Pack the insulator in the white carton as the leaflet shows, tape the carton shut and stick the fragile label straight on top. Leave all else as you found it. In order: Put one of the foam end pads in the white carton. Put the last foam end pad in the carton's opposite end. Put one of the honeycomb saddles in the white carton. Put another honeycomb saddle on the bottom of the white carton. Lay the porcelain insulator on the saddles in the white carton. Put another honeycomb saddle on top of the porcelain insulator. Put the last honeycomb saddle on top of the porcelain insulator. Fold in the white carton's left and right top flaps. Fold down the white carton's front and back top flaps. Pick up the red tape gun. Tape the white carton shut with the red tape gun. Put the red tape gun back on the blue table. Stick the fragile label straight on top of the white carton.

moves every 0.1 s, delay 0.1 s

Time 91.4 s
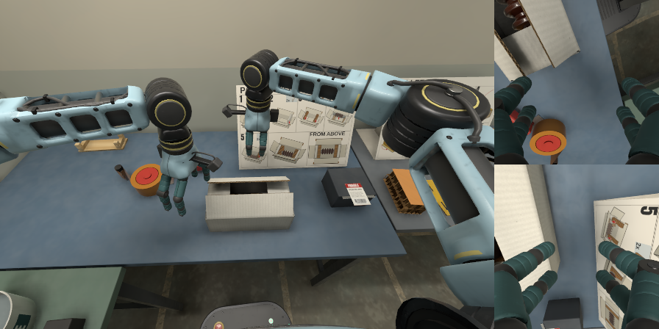C550 R506605361500600500514500599045t519470631i519531631m481531631r481469631e566548313 L461602318495599486477485404094t519555631i519445631m481444631r481555631e398542287 E494550

L461495501498454510500
L461495500498454511500
L461495501499454512500
L460495501499455513500
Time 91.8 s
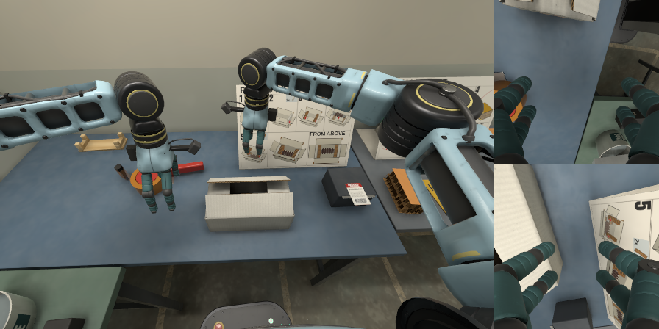C550 R506605362500600500518500598045t519470631i519531631m481531631r481469631e565548313 L447600319493598480531484406094t519555631i519445631m481444631r481555631e392541282 E494550

L460495500498455513500e489496487
L461495500498455513500e491494488
L461495501499455513500
L462495501499456513500
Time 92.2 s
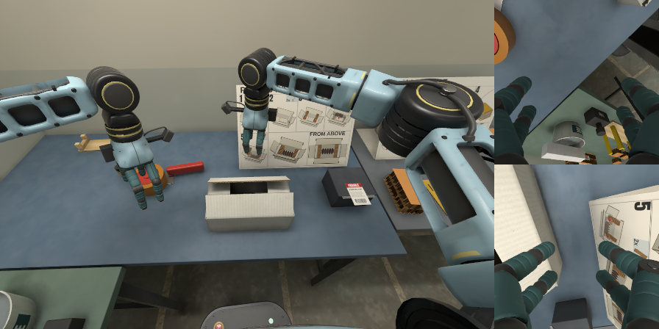C550 R506605362500600500518500598045t519470631i519531631m481531631r481469631e566548313 L434599320491596474576490436094t519555631i519445631m481444631r481555631e388539277 E494550

L466495500499461511500
L472496500499468509500
L481497500499478506500
L490498499500488504500
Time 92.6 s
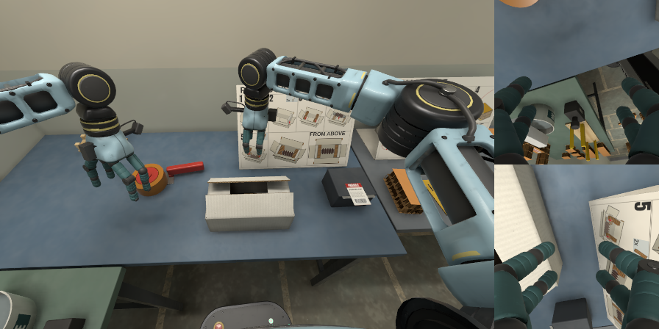C550 R506605362500600500518500598045t519470631i519531631m481531631r481469631e566548313 L424598320492595469596498470094t519555631i519445631m481444631r481555631e386540274 E494550

L497499499
hold
hold
hold
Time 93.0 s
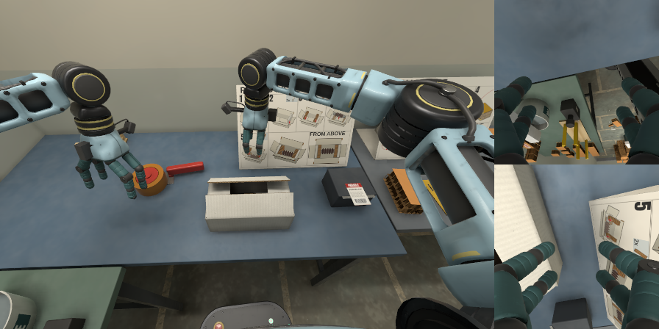C550 R506605362500600500518500598045t519470631i519531631m481531631r481469631e566548313 L423598320492595469597500475094t519555631i519445631m481444631r481555631e385540273 E494550

hold
hold
R502500498 L502499499
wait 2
R502499499
hold
